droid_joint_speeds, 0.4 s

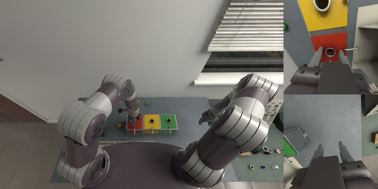R joints 42 33 45 85 3 15 -38, 332 -426 949, 1 1 -100, -11 -99 -1, 52. L joints -24 33 56 80 -1 11 -83, 363 52 914, 0 1 -100, -95 31 1, 52. Torso joints 873. Base. Head 0 55. Camera 15 -2 1738, 57 0 -82, 0 -100 0

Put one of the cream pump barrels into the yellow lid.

[0.00, 0.00, 0.00, 0.00, 0.00, 0.00, 0.01, 0.45, 0.19, -0.29, 0.03, 0.25, 0.00, 0.00, 0.00, 0.57, 0.000, 0.000, 0.000, 0.000, 0.00, 0.00]
